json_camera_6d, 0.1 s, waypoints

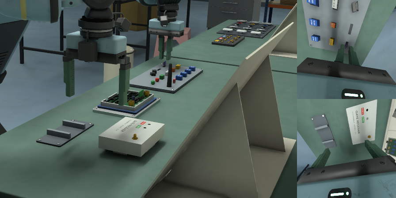R -106 -10 1003, -4 95 30, 92 15 -35, 109. L 56 -147 1689, -4 95 30, -93 -15 35, 15. Base. Camera 412, 5 -95 -30
{"right": {"position": [-0.106, -0.010, 1.003], "rotation": [0.381, -0.262, 0.887, 0.924, 0.147, -0.354], "gripper": 0.109}, "left": {"position": [0.056, -0.147, 1.689], "rotation": [-0.374, 0.265, -0.889, -0.927, -0.150, 0.345], "gripper": 0.015}, "base": [0.000, 0.000, 0.000]}

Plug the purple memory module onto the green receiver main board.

{"right": {"position": [-0.107, -0.009, 1.003], "rotation": [0.381, -0.262, 0.887, 0.924, 0.147, -0.354], "gripper": 0.109}, "left": {"position": [0.056, -0.143, 1.690], "rotation": [-0.381, 0.253, -0.889, -0.923, -0.155, 0.352], "gripper": 0.015}, "base": [0.000, 0.000, 0.000]}
